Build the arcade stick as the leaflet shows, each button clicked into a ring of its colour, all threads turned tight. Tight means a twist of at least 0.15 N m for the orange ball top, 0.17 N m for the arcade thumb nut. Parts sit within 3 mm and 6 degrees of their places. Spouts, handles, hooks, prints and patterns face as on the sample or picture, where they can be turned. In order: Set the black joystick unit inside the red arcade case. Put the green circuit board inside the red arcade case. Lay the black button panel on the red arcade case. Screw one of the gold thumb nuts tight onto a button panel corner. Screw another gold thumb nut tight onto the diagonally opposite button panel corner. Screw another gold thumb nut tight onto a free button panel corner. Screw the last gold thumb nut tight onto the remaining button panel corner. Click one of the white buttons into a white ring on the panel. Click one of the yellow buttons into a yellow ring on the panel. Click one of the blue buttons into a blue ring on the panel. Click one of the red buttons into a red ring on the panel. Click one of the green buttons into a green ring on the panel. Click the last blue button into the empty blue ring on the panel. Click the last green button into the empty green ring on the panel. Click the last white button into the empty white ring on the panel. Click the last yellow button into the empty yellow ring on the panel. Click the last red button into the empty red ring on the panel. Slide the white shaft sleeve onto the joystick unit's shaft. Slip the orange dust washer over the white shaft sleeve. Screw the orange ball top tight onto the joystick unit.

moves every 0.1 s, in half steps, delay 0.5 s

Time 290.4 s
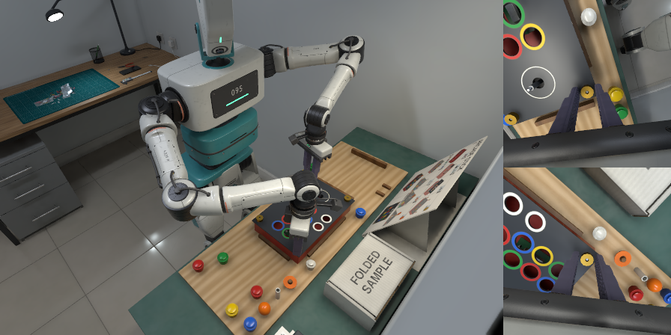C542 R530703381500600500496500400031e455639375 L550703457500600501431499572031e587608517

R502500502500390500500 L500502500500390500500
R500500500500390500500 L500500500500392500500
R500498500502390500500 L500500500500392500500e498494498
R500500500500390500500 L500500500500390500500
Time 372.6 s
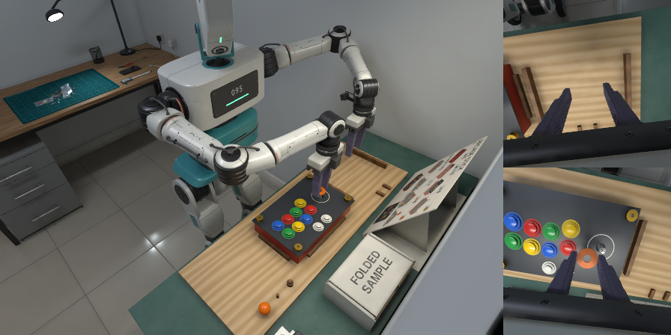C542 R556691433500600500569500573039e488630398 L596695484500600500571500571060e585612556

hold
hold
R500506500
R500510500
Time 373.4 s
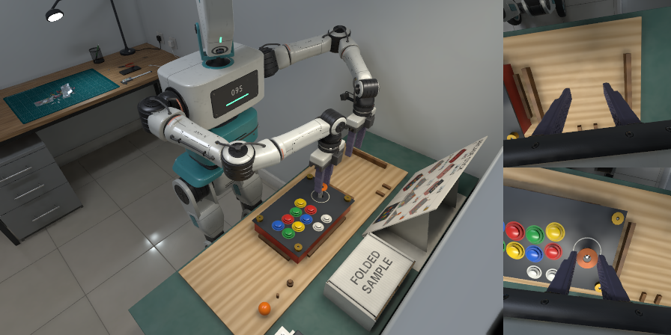C542 R557695435500600500569500573039e490631400 L596695484500600500571500571060e585612556

R500512500
R500512500
R500512500
R500510500
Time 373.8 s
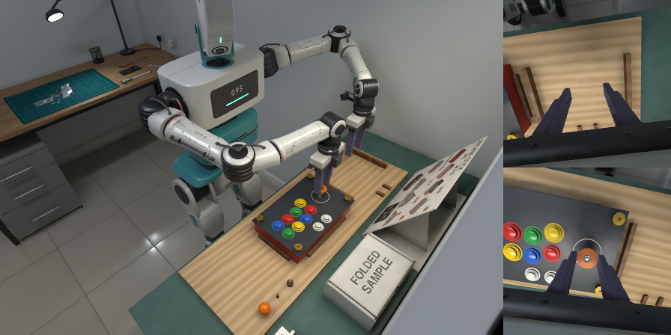C542 R556697435500600500569500573039e489633400 L596695484500600500571500571060e585612556

R500510500
R500512500
R500512500
R500510500
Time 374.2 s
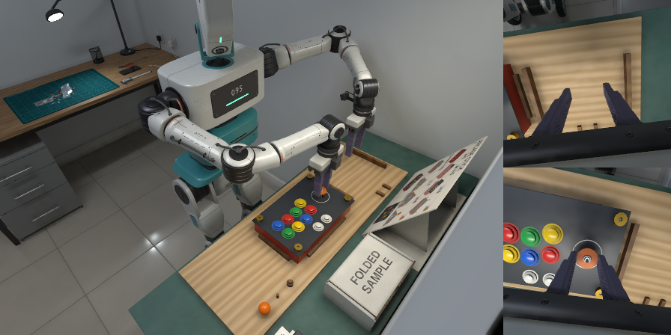C542 R556700435500600500569500573039e489634401 L596695484500600500571500571060e585612556

R500510500
R500512500
R500512500
R500510500
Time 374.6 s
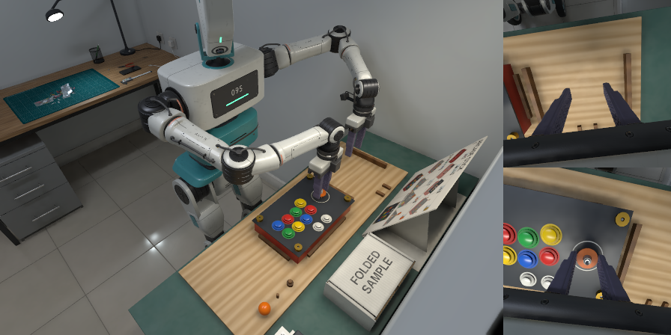C542 R556702435500600500569500573039e489635401 L596695484500600500571500571060e585612556

R500508500
hold
hold
R500500500
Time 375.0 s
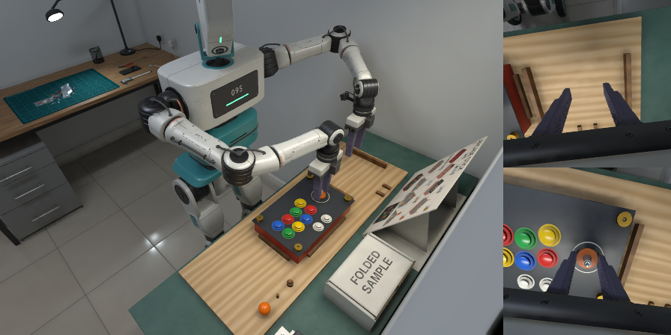C542 R557704435500600500569500573039e489636401 L596695484500600500571500571060e585612556

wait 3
R500500500500500500510
R500502500500500500509
hold
hold
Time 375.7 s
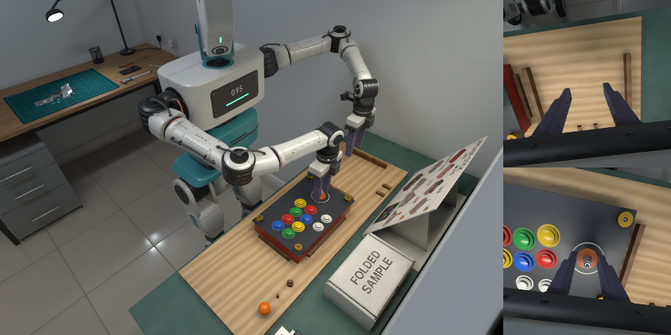C542 R557705435500600500569500573039e489637401 L596695484500600500571500571060e585612556

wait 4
R500500500
R500486500
R500468500
R500444500
R496428494
R482438468500498502500
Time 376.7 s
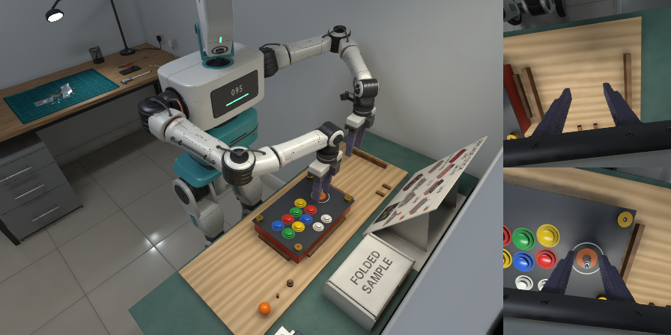C542 R557705435500600500569500573048e489637401 L596695484500600500571500571060e585612556

R466464440
R457490422500498500500
R451508416500498500500
R449514414500496502500
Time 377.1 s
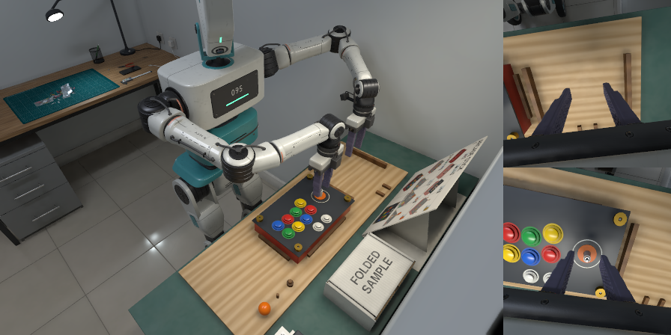C542 R556694434501600500569500573048e489631400 L596695484500600500571500571060e585612556

R449516412
R451516412500498500500
R451514412500498500500
R451514414500498502500
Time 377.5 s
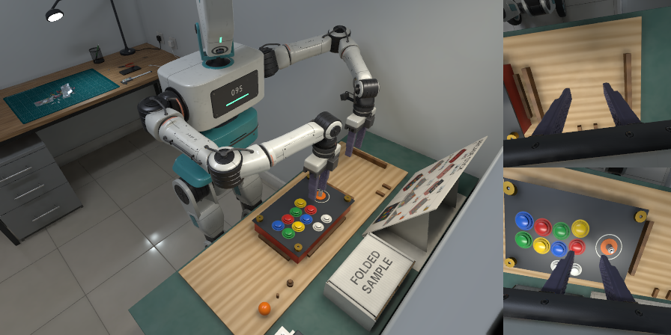C542 R546690416500600500567500574048e479629388 L596695484500600500571500571060e585612556

R451514414500496502500
R449514412
R449514412500498500500
R451514412500498500500
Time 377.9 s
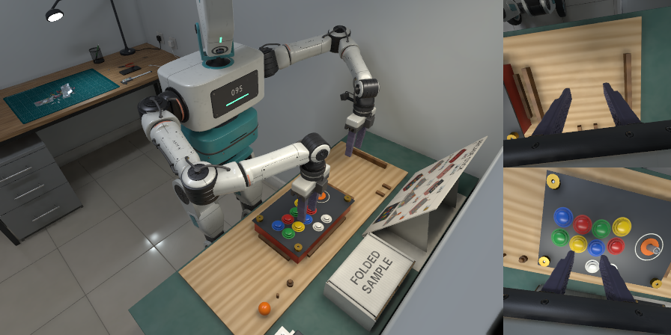C542 R536693399500600500566500575048e464631378 L596695484500600500571500571060e585612556

R451514412498498500500
R451514414498498500500
R451516414500496500500
R451514412
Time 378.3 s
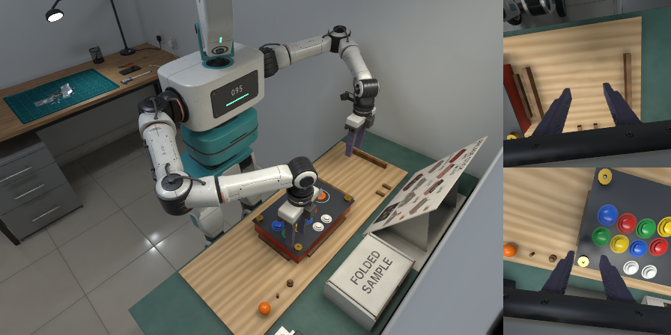C542 R525696379500600501564500577048e450631372 L596695484500600500571500571060e585612556

R451514414498498500500
R455516422498498500500
R462520434
R478522460
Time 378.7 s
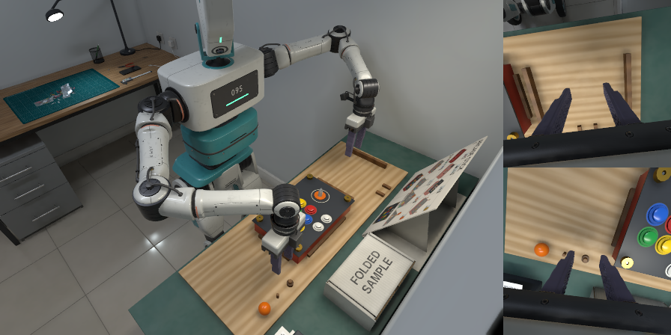C542 R514700360500600500562500578048e440632370 L596695484500600500571500571060e585612556

R492522484498498502500
R498514496
hold
hold
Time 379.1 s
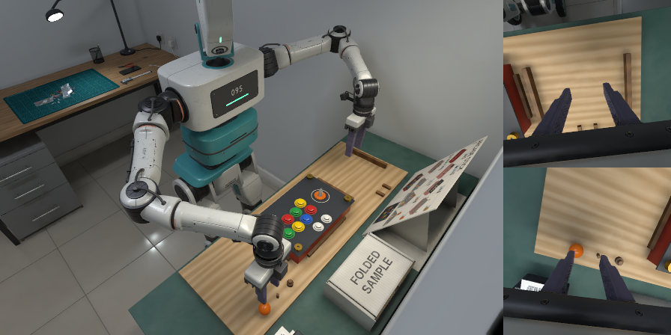C542 R504703343500600500561499579048e434632369 L596695484500600500571500571060e585612556

R500514500
R500528500
R500538502
R500540500
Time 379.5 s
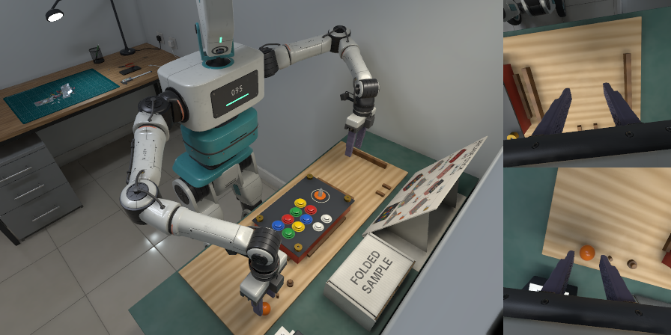C542 R503706341499600500560501580048e434633369 L596695484500600500571500571060e585612556

R500534500
R500526500
R500514500
R500504500
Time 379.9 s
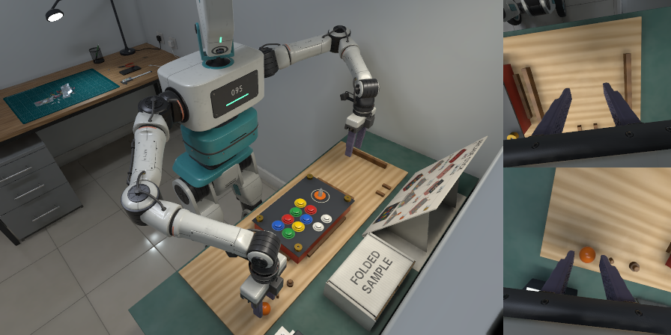C542 R503713341499600500560501580048e435636370 L596695484500600500571500571060e585612556

hold
R500500500500500498482
hold
hold
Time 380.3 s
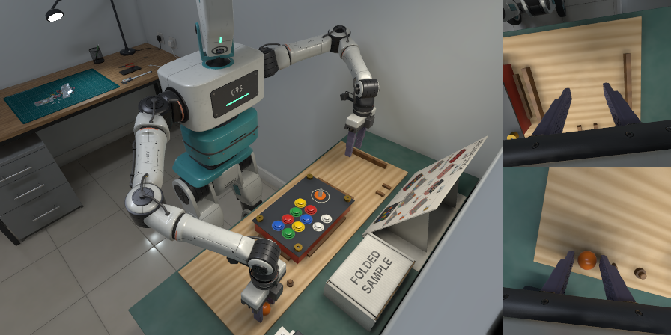C542 R503717341499600500560501580048e435638370 L596695484500600500571500571060e585612556

hold
hold
R500500500500500502495
hold
R500500500500500500500
